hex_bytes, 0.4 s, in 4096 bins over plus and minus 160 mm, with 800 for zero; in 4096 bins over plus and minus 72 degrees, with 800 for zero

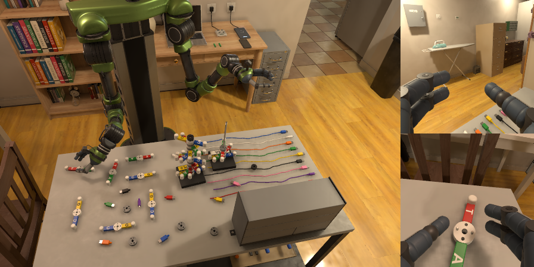R -562 1027 783, -86 50 -7, -21 -22 95, 44, tips 0 -31 145, 12 30 147, -12 30 147. L 348 737 1081, 92 2 -39, -39 14 -91, 43, tips 0 31 145, 12 -30 146, -12 -30 146. Base. Camera 1837, 2 72 70, 100 -2 0

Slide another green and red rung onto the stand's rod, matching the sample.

7157C38A7800800800B6A8008318028007C48008007CF803800800800800800800A75800800800800800800800800800800800800
